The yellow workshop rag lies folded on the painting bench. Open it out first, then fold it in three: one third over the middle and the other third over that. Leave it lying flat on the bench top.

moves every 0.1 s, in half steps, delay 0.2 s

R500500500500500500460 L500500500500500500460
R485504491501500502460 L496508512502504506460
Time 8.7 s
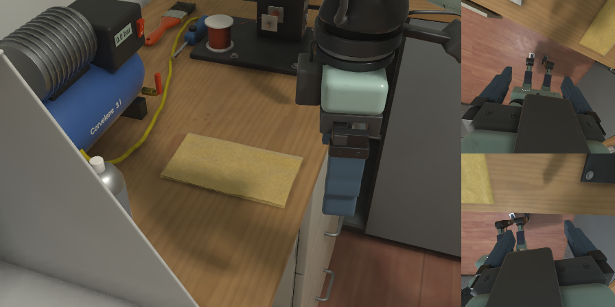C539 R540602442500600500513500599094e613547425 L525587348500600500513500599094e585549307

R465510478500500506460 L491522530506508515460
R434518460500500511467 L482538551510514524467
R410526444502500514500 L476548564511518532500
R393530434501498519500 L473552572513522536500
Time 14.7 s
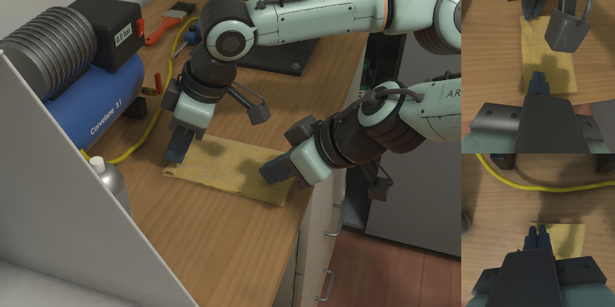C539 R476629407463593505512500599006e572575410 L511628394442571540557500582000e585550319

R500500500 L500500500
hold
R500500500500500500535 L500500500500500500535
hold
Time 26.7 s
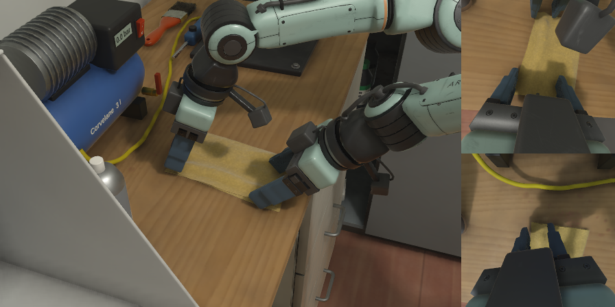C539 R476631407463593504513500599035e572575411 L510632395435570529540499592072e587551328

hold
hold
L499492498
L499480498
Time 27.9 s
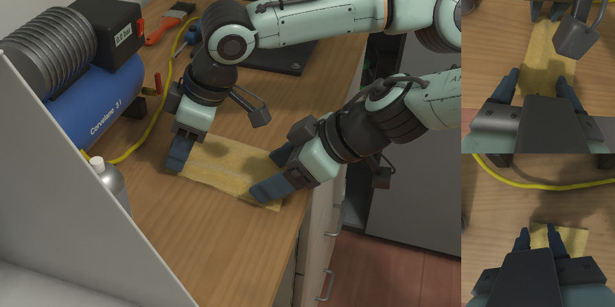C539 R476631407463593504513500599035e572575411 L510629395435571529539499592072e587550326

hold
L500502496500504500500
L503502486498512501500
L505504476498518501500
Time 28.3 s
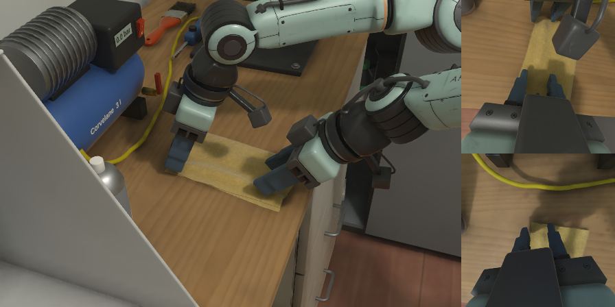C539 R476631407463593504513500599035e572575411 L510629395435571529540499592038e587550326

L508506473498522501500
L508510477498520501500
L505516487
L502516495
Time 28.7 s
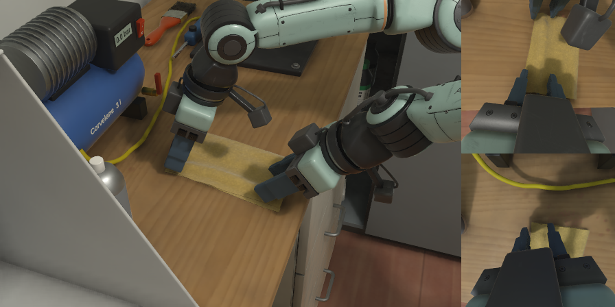C539 R476631407463593504513500599035e572575411 L511630391438571534549500587038e587549322

hold
hold
hold
hold
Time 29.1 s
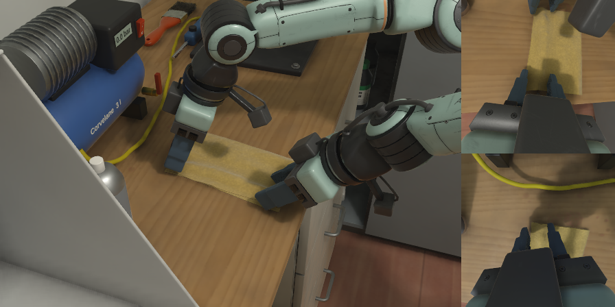C539 R476631407463593504513500599035e572575411 L512632390439571536552501586038e587549321

L502502504500500500497
L504502505
L505502507500500500497
L506502509
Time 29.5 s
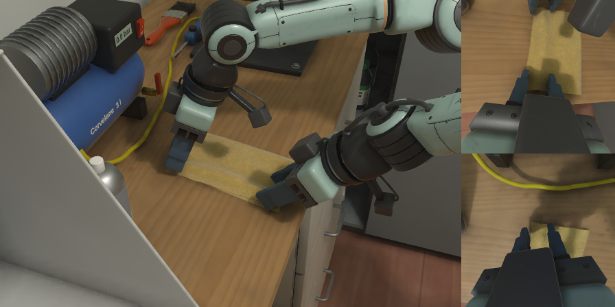C539 R476631407463593504513500599035e572575411 L512632390439571536552501586035e587549321

L502502506500500500497
hold
L501502502500500500497
hold
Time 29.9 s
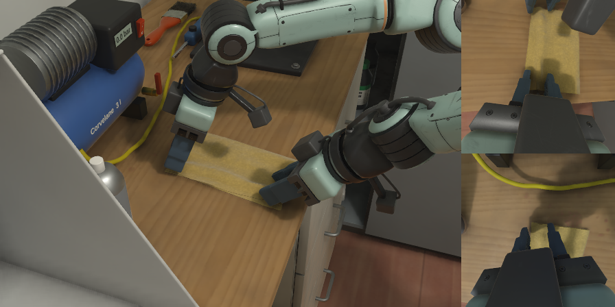C539 R476631407463593504513500599035e572575411 L513632391439570536552501586029e587549322

L500502500499500498497
hold
L499502498500500500497
hold
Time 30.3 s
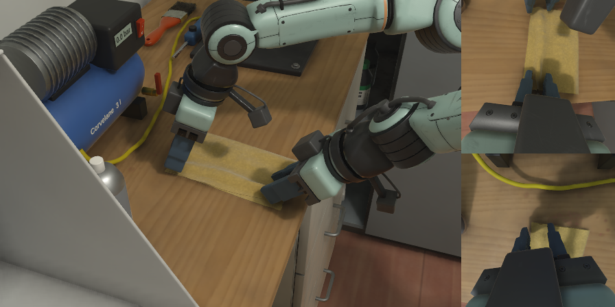C539 R476631407463593504513500599035e572575411 L513632391439571536552500586023e587549322

L499502498500500500497
hold
hold
hold
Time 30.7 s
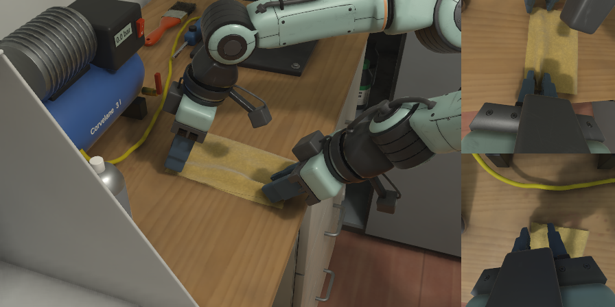C539 R476631407463593504513500599035e572575411 L513632391439570537552500585017e588549322

L497498499498500501497
L497494499
L497490499500500500497
L500486500
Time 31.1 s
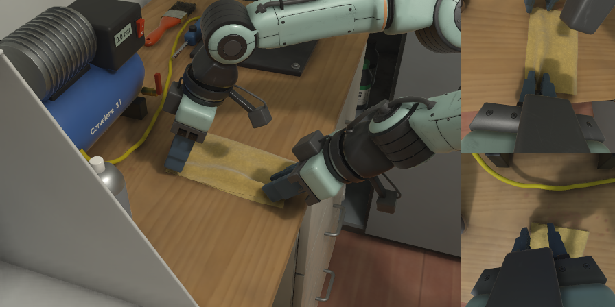C539 R476631407463593504513500599035e572575411 L513632391439571537552501585014e587549322

L500488500
hold
hold
hold
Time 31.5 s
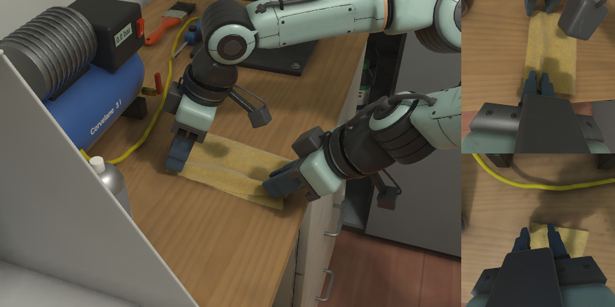C539 R476631407463593504513500599035e572575411 L513630391439571537552500585011e588548321

L500500500500500500497
L500498500
hold
L500498500500500500497
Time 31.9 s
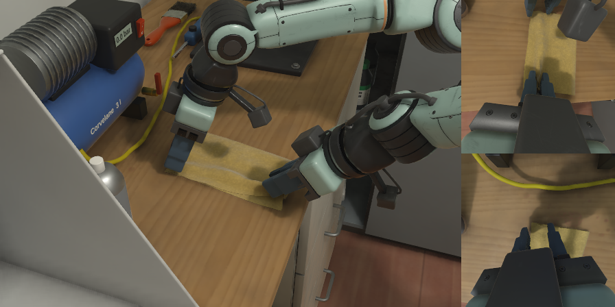C539 R476631407463593504513500599035e572575411 L513630391439571537552500585007e588548321

hold
hold
hold
L500498500
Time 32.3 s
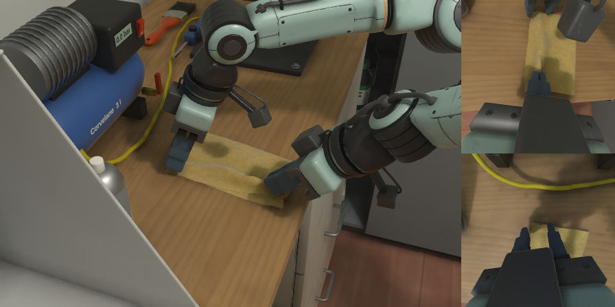C539 R476631407463593504513500599035e572575411 L513630391439571537552500585002e588548320

L500496500
L502484504
L503474507
L506464515
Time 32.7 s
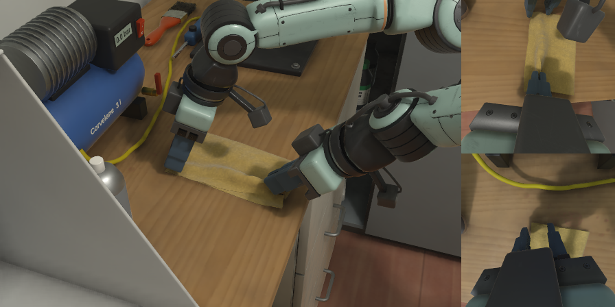C539 R476631407463593504513500599035e572575411 L513629391440571537552500585002e588548320

L509460516
L509464518
L509470516
L505482513
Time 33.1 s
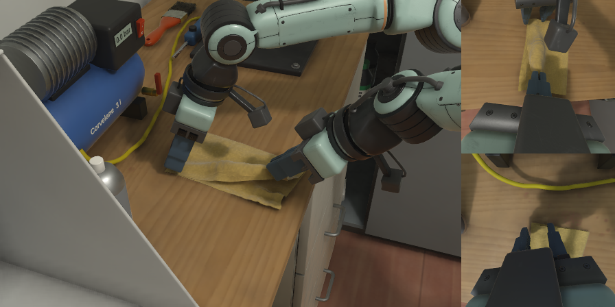C539 R476631407463593504513500599035e572575411 L514624394439571537552500585002e588547319

hold
hold
hold
hold
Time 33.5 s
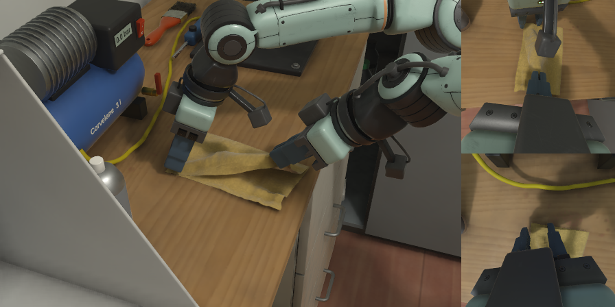C539 R476631407463593504513500599035e572575411 L515620395439571537552500585002e589547318

R502490499500510500507 L507488512
R504480500500518500500 L514474523
R505472502501522502500 L518468534
R506474504500522500500 L518472534
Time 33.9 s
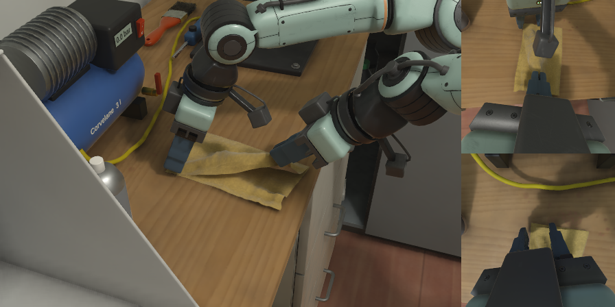C539 R476630407463593505515500599042e572575411 L515620396439571537552500585002e589547318

L512482525
hold
R501498502502502499500 L502498504
R500500500
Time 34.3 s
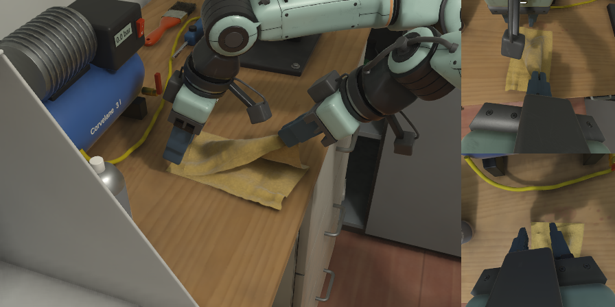C539 R477626407464593509526501597042e573573409 L518615401439571537552500585002e590547320

hold
hold
R513508495496490502500 L500500500
R524518490492482501500
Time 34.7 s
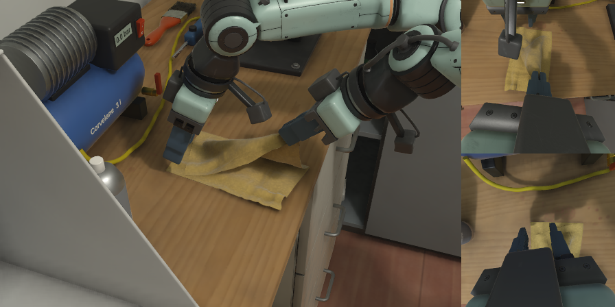C539 R477626408464593510526500596042e573573408 L518615401439571537552500585002e590547320

R532526489490478502500
R530530490492480501500
R520532492494486500500
R511530495
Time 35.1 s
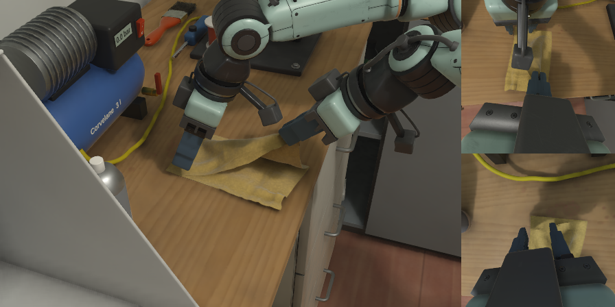C539 R481629406463593503517504598042e576570412 L518615402439571537552500585002e590547320

hold
R500512500
hold
R498504501
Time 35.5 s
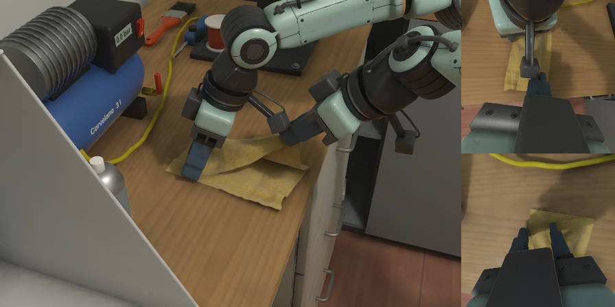C539 R483633405463593499513506599042e578569415 L518616402440571537552500585002e590547320

hold
hold
R500504506502498504497
R500504511
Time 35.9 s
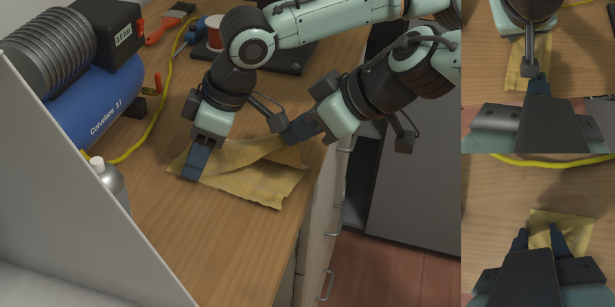C539 R483633405464593499513506599042e578569415 L518615402440571537552500585002e590547320

R500504515
R499504518502500504497
R499504518
R500502515500496504497
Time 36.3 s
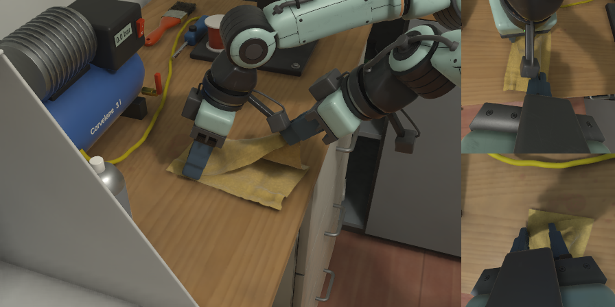C539 R483633406464593500514505599036e578569415 L518615402440571537553500585002e590547320

R500500511
R499496509500494504497
R499492509
R499488507500494504497
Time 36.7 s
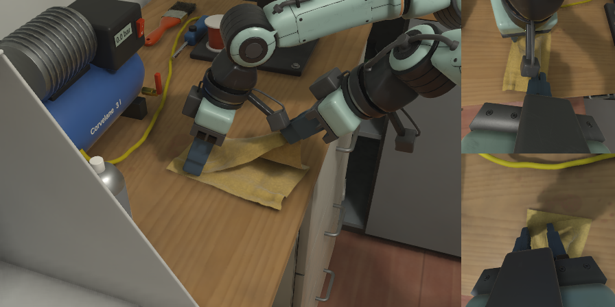C539 R483633407464593501515505599030e578569415 L519615403440571537553500585002e590547321

hold
R500492506497494503497
hold
R502496506498494501497
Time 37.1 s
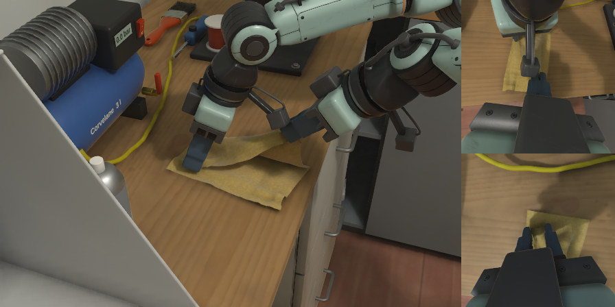C539 R483632408463593502515504599024e578568415 L519614403440570538553500585002e590547320

Re502504516
R502498504498492501497
hold
R502498506498494501497
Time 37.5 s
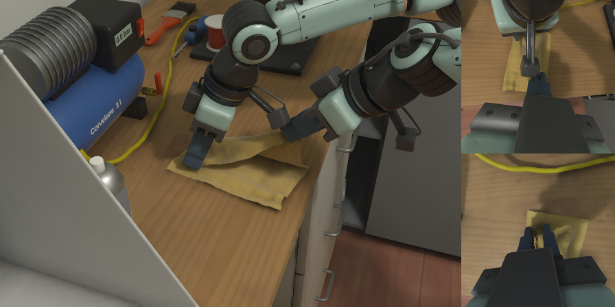C539 R483632408462593502516504599018e579568415 L519614402440570538553500585002e590547320

hold
R502498506498494501497
L498508501
R502498504498494501497 L504512516
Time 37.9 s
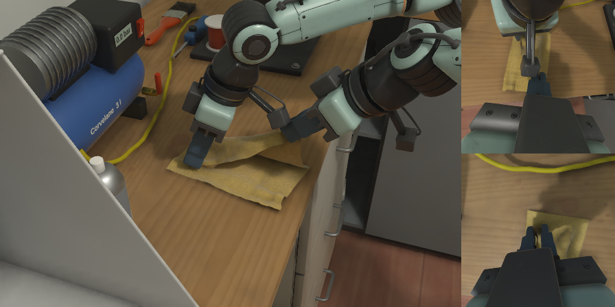C539 R483632408463593502516504599012e579569416 L519614402440570538553500585002e590547320

R502498504 L512516530
R500498500496494502497 L518516540
L518514534
hold
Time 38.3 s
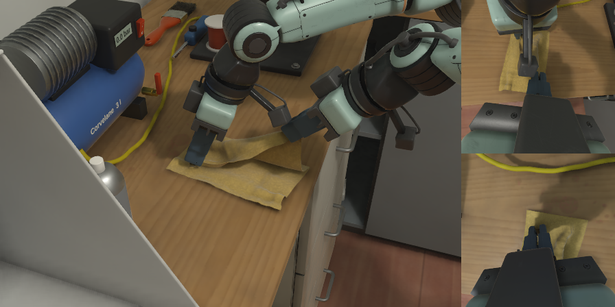C539 R483632408462593501514505599000e579568417 L520616405439571537552500585002e590547322

R499490503
R498474505
R497462510
R497458510
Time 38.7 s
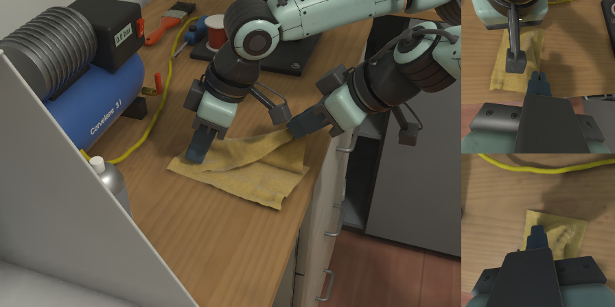C539 R483631409462592499512506599000e579568417 L521618409439571537552500585002e590548326

R499468507
R500480504
R499492503
hold
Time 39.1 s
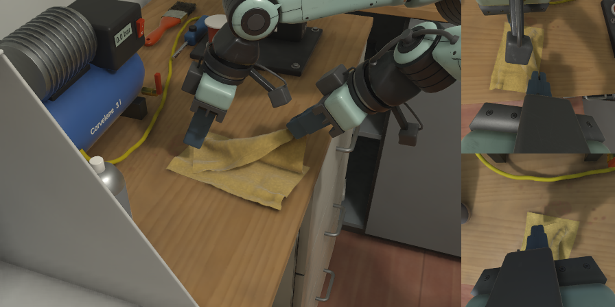C539 R483625410462592499512506599000e580568417 L521618409439571537552500585002e590548326

hold
hold
R509502496503500497538 L510500520
R518504491505498496500 L520502539498500501500
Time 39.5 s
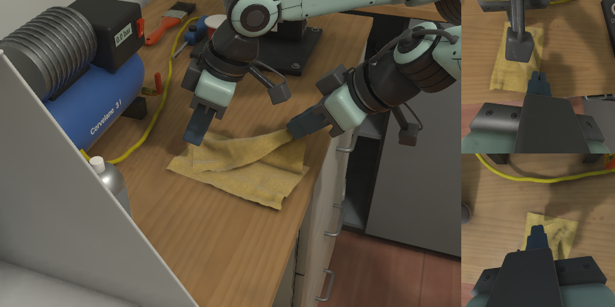C539 R482624410462592499512506599000e580568417 L521618409439571537552500585002e590548326

R523504486507496495500 L530512557490504506500
R523504488507496495500 L532522558481506512500
R523504488505496496500 L529528551477508514500
R521504489505496496500 L523524540479508513500
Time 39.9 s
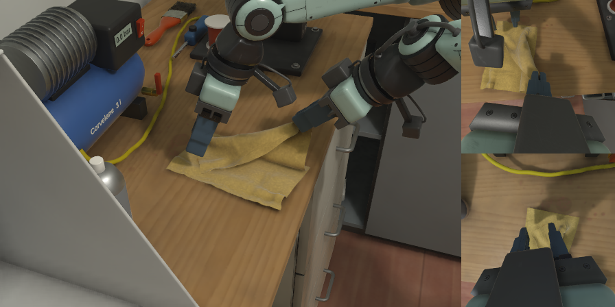C539 R485625409464593501511503599038e580567417 L525619415439571535553504585002e591549330

R514504492 L512516525487506510500
hold
L502504504496500502500
R500500500
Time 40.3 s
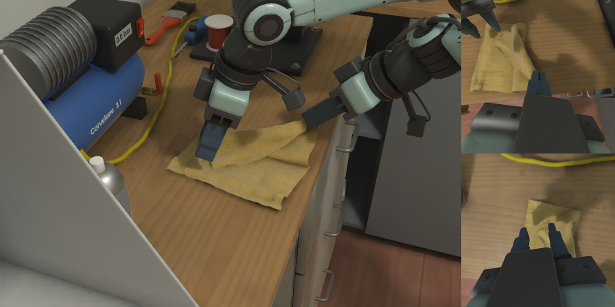C539 R488625407466594503509500600038e582564416 L528622421435570530556516582002e593552339

hold
hold
hold
R505506502500490496500
